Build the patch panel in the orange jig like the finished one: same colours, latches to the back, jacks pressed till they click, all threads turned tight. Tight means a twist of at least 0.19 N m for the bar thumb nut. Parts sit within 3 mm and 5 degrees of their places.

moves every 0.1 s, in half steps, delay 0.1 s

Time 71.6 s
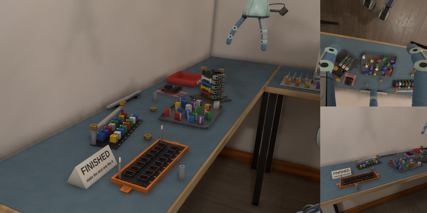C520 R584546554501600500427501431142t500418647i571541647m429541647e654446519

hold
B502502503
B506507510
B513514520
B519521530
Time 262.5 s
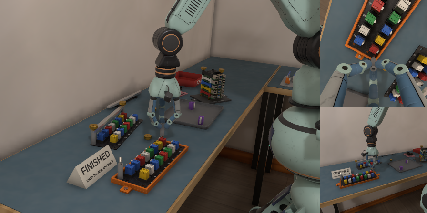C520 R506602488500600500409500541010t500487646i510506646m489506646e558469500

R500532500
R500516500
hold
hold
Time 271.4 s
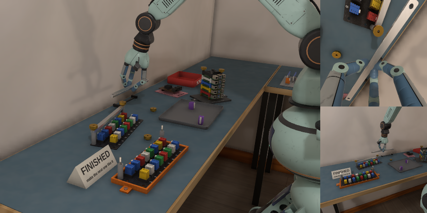C520 R475592555475596513414472542007t500480647i505505647m494505646e554477527

R520500392497500495500
R520500392493498491500
R519500394494498489500
R517500395494500489500
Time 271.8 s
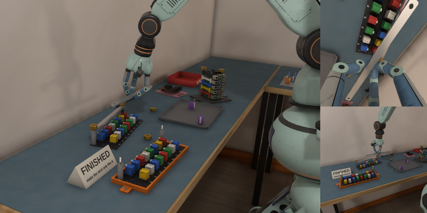C520 R479592531479597511413477542007t500480647i505505647m494505646e556472517

R517500393494500489500
R519500394494500489500
R519500394495498491500
R517500395495498491500
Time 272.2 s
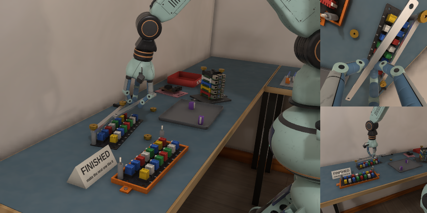C520 R484592508487599507411485543007t500480647i505505647m494505646e555471508

R519500394494500489500i488491492
R519500394494500489500
R517500395493500491500
R517500395493500491500
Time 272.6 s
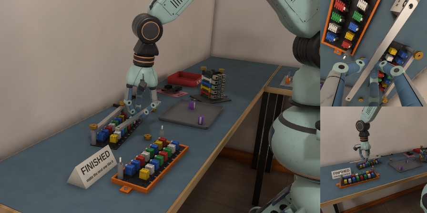C520 R488592485494600504410493543007t500480647i505505647m494505646e555471499

R518502404495500491500
R516508417495498493500
R510522443495498495500
R504532470497500495500
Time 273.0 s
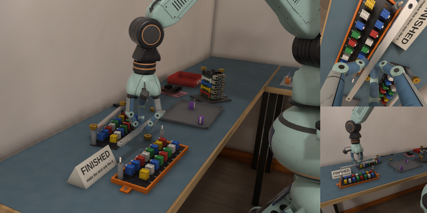C520 R492593465499600501410499543007t500480647i505505647m494505646e554473490

R499522490
R500508498
hold
hold
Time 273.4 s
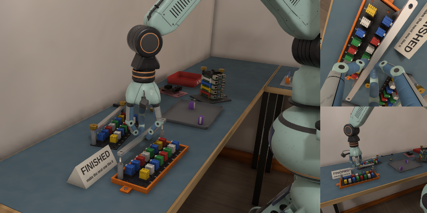C520 R492597463501600500410501543007t500480647i505505647m494505646e551476487

R497506504498500502500i489492493m514490490
R497512504496500501500
R497512504496500501500
R498510502
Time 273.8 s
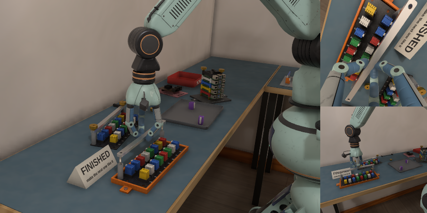C520 R492599463500600498410501543007t500480647i506505647m494505646e551477488

R500510500
R502510498
R502508500
hold
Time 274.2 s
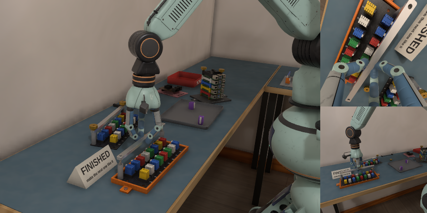C520 R492601463500600497410501543007t500480647i506505647m494505646e550478488

hold
hold
R500506500
R500514500
R500516500
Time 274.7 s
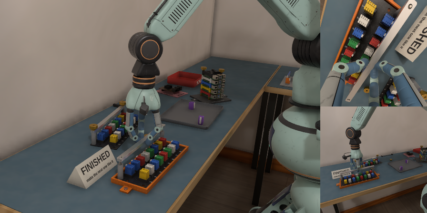C520 R492602463500600497410501543007t500480647i506505647m494505646e549478488

R500514500
R500508500
hold
Rm515490489
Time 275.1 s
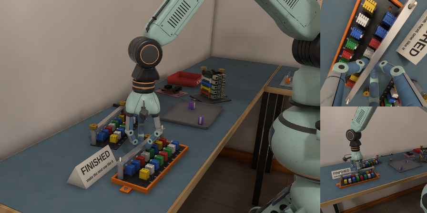C520 R492605463500600497410501543007t500480647i506505647m494505646e548480487

hold
Rt500512495i492494495m511492492
Rt500504499i497498499m504497498
Rt500499500i501500500m499500500
Rt500497500i503501500m497501500
Rt500495499i504502499m496502499
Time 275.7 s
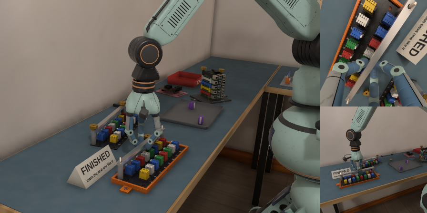C520 R492605463500600497410501543010t500479648i506505648m493505647e548480487

Rt500490499i515508499m486507500
Rt500493499i515507499m486507500
Rt500499500i511505500m489505501
Rt500505500
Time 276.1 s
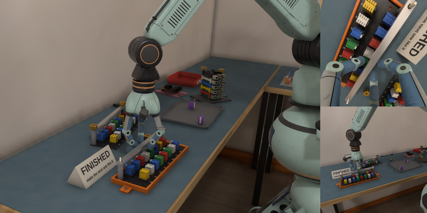C520 R492605463500600497410501543031t500470647i517511646m483510646e548480487

hold
hold
R500496500
R500486500
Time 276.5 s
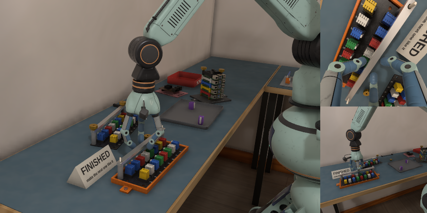C520 R492605463500600497410501543034t500475647i522513646m478512647e548480487

R500464502500496500500
R501448504500488500500
R502458516502460502500
R504480531501432504500
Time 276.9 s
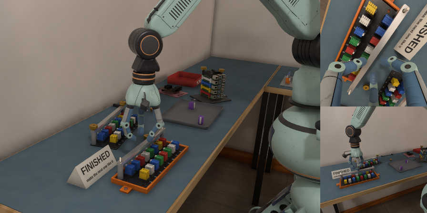C520 R492598463500600497408501539034t500475647i522513647m478512647e551476489

R502494539501418504500
R502498541503416505500
R504500541504414503500
R502500541504416503500
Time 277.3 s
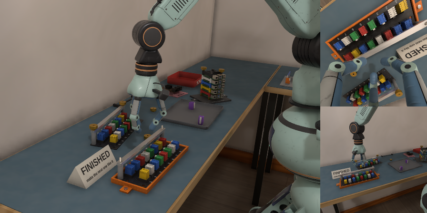C520 R492595471498600498401498484034t500475647i522513647m478512647e554473493

R502500543503416505500
R504500541505416505500
R504502541506414503500
R502504541506416503500
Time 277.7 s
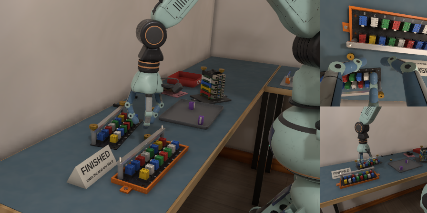C520 R493595480497600498431496428034t500475647i522513647m478512647e555471497

R502508541506416503500
R504512539506416503500
R503516537506414503500
R501520535506416503500
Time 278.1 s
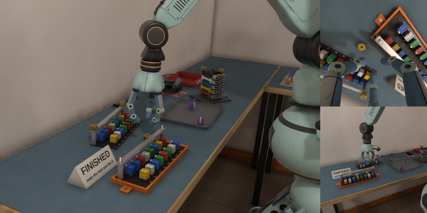C520 R494597489496600499487498401034t500475647i522513647m478512647e555471501

R504524531506416503500
R504530529508416503500
R501534518508420503500
R501534510506430503500
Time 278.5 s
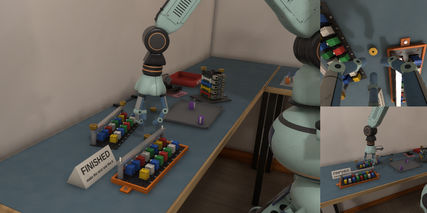C520 R494602496494600499548502412034t500475647i522513647m478512647e553473504

R499522506504458503500
hold
R500500500500498500500
hold
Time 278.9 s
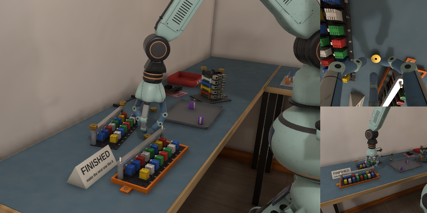C520 R494607497493600500575505434034t500475647i522513647m478512647e551475504

hold
R504512503
R507526505
R506530503
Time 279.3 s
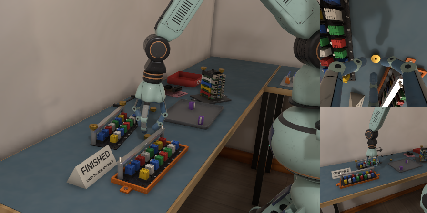C520 R494608498493600500575505434034t500475647i522513647m478512647e551475504

R502530500
R500524500
R500516500
hold
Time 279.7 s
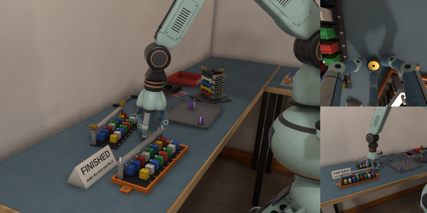C520 R495614498493600500575505434034t500475647i522513647m478512647e547479504

hold
R500500500t500505500i496497500m505497500
hold
Rt500505500i496497500m505497500
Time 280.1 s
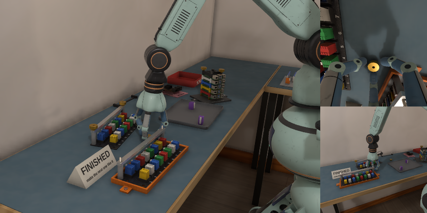C520 R495615498493600500575505433033t500476647i521512647m479512647e547479504

Rt500505500i496498500m505497500
Rt500505500i496498500m505497500
Rt500505500i495498500m503498500
Rt500502499i497498499m504498498
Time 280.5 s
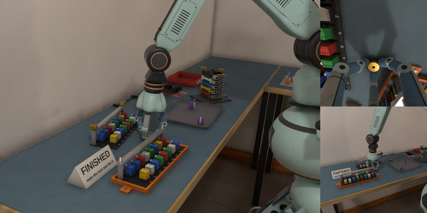C520 R495615498493600500574505433021t500482647i517510647m484509647e547479504

Rt500506497i492496496m509495495
Rt500509495i488493493m513492492
Rt500510495i487493493m513492493
R500496500i488493493
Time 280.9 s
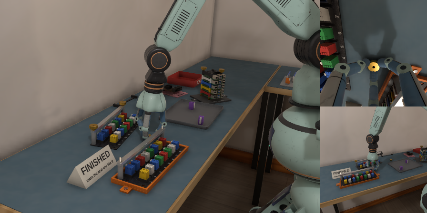C520 R495615498493600500574505433019t500483647i516509647m485509647e547479504

R500474500
R502448500t500508497i490494495m510494495
R509422495t500506497i492495496m509496496
R516410486
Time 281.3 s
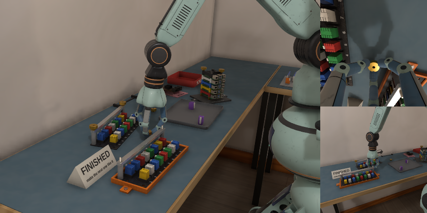C520 R495609498493600500574505433019t500483646i516509646m485508647e550476504

R535428471t500507497m509495496
R549458457t500508497i489494495m510494495
R542492462t500509496i488494494m511493494
R530512474i488493493m512493493
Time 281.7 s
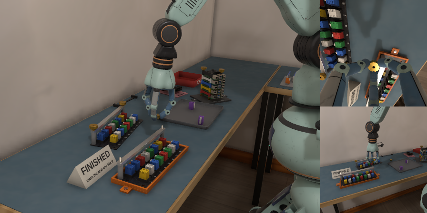C520 R502594492493600500574505433019t500483646i516509646m486509647e562465502

R516514488t500507497i491495496m508495496
hold
R500500500
hold
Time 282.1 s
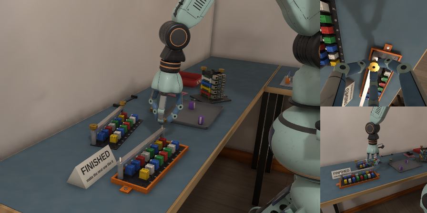C520 R506596489493600500574505433019t500483646i516509647m485508646e562465501

hold
R498504498
R499506496
R498508498
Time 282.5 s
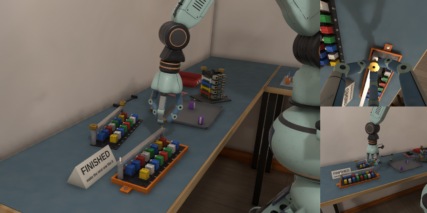C520 R506597488493600500574505433019t500483646i516509647m485508646e562465501

R500512500
R500516500
R500516500
R500510500
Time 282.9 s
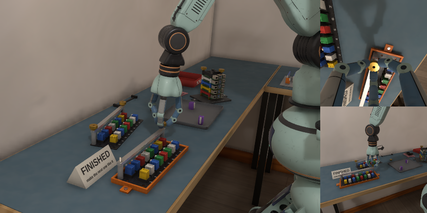C520 R506599488493600500575505434019t500483646i516509647m485508646e560466500

hold
Ri490494495m509495496
Rt500508496i489493494m511494495
Rt500507497i491495495m509495496
Rt500502499i497498499m503498499
Rt500499500i501501500m499501500
Rt500497500i503502500m497502500
Rt500495500i504503500m496503500
Rt500491500i507504500m492505500
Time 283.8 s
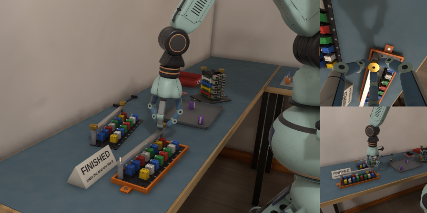C520 R506600488493600500575505433024t500480646i518510646m483510647e560467500

Rt500494500i505503500m494503500
hold
hold
hold
R500498500503462496500
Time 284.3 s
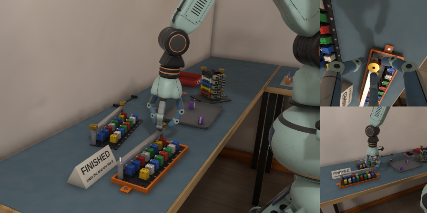C520 R506600488493600500574505433037t500474646i523513646m477513647e560467500

R500496502505424493500t500505500i496498500m505497500
R498496502503412492500
R498498500503416492500
R500500500503448494500t500505500i496498500m505497500
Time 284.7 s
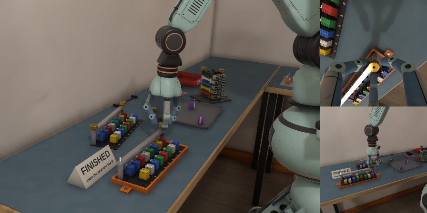C520 R506600488497600500596502472031t500477646i521512646m480511647e559467500

R500502500500480498500i496498500m505497500
Rt500505500i496498500m505497500
Rt500505500i496498500m501500499
Rt500499500i496498500m500500499
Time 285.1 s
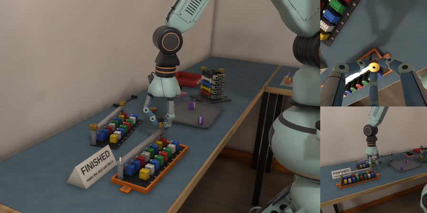C520 R506600488500600500600500495022t500482647i517510646m484509647e558468500

Rt500503498i497498498m506497497
R502500500500526500500t500506497i493496496m511494496
R500502500500574500500t500508497i493495496m512493495
R500502500500606498500i492496496m510494495
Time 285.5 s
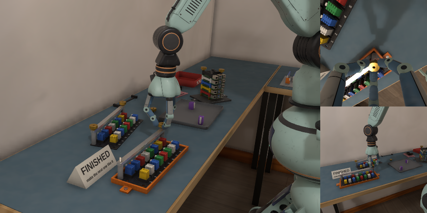C520 R506600488500600500598500481019t500482646i516509646m485509647e558468500

R500500502498616498500i491496496m510494495
R502500502498618500500t500509496i490496495m511493494
R502500500500616500500i489495495m512492494
R502502500500618500500t500510495i488494494m513492493
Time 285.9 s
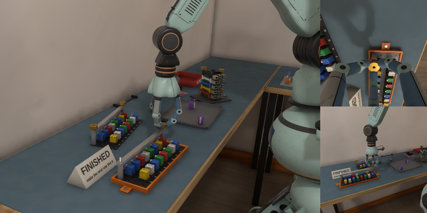C520 R506600488500600500549500413019t500483646i516509646m485508647e558468500

R502500500500618500500
R502500500498618500500
R500500498498616500500t500509496
R500500498498616498500
